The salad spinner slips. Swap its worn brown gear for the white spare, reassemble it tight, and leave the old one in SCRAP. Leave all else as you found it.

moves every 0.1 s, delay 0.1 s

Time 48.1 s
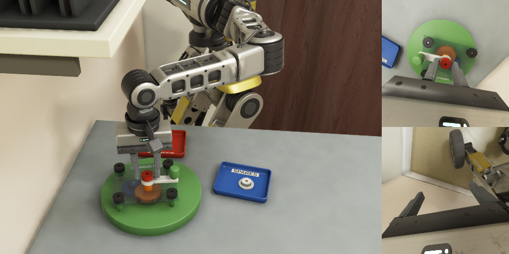C535 R481769635500600500546500411110e520656654 L480647415500600500400500508033e543590451

L500500500500526500500
L500500500500507500500
L500500500
hold
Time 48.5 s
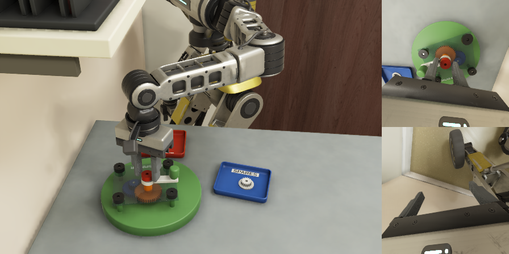C535 R481769635500600500546500411110e520656654 L480647415500600500409500541033e543590450

L500500500500500500467
hold
hold
hold
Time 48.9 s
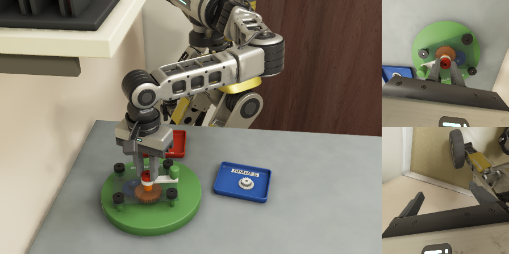C535 R481769635500600500546500411110e520656654 L480647415500600500409500541024e543590450

L500500500500491500500
L500500500500469500500
L500500500500450500500e498496500
L500500500500443500500
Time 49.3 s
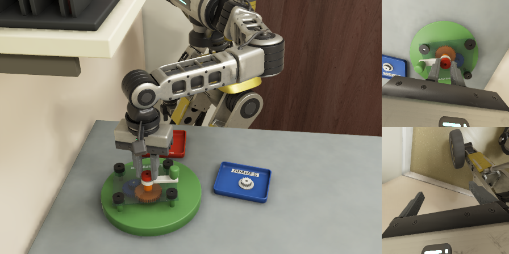C535 R481769635500600500546500411110e520656654 L480647415500600500401500489024e543589451

L500500500500442500500
L500500500500443500500
L500500500500443500500
L500500500500442500500e499497500
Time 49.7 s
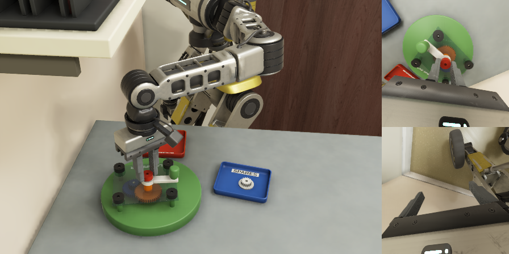C535 R481769635500600500546500411110e520656654 L480647415500600500435500424024e543590451

L500500500500442500500
L500500500500443500500
L500500500500443500500
L500500500500442500500
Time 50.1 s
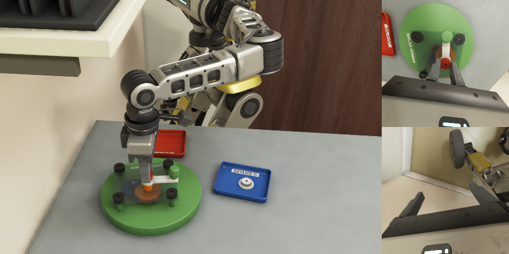C535 R481769635500600500546500411110e520656654 L480647415500600500517500401024e542589451

L500500500500442500500e501498501
L500500500500442500500
L500500500500442500500
L500500501500443500500
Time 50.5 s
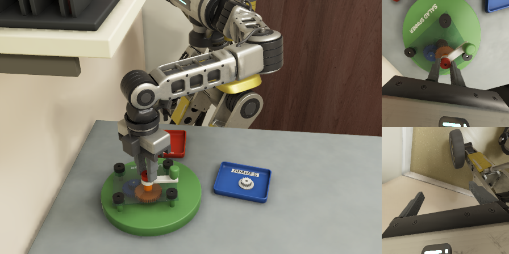C535 R481769635500600500546500411110e520656654 L480647415500600500591500460024e542589451

L500499501500443500500e499496500
L500499501500442500500
L500499501500442500500
L500499501500443500500
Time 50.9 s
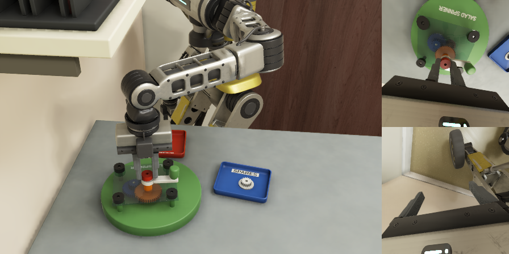C535 R481769635500600500546500411110e520656654 L480647415500600500594500534024e543588451

L499499501500443500500
L499499500500442500500e498497500
L499499500500442500500
L499499500500442500500
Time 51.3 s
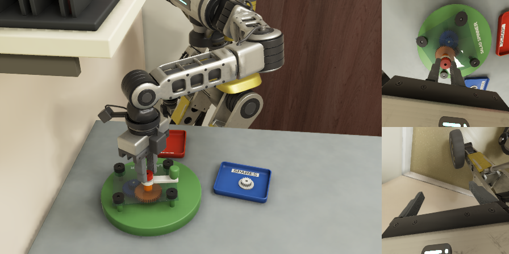C535 R481769635500600500546500411110e520656654 L480647415500600500524500597024e543587451

L499499500500452500500
L499499500500474500500
hold
hold
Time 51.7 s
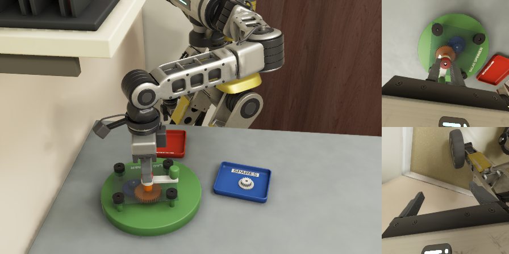C535 R481769635500600500546500411110e520656654 L480647415500600500490500600024e543588451

L499500500500500500510
L499500500500500500509
hold
hold
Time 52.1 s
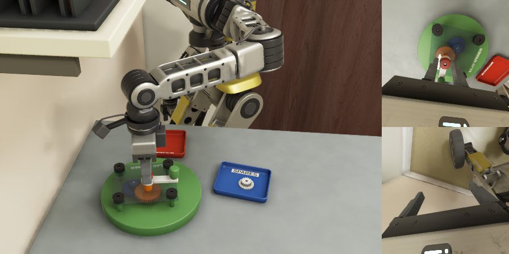C535 R481769635500600500546500411110e520656654 L480647415500600500490500599033e543588451

L500500500500502500500
L500500500500520500500
L500500500500543500500e499498500
L501500500500554500500
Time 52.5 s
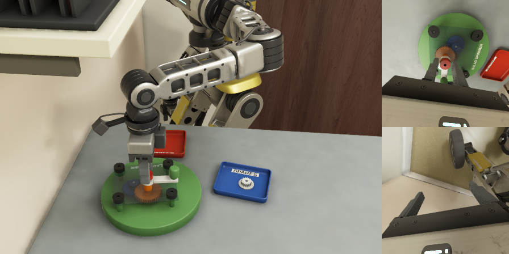C535 R481769635500600500546500411110e520656654 L480647415500600500532500595033e542587451

L500499500500557500500
L500500500500558499500
L500500500500558500500
L500500500500557500500e500500500
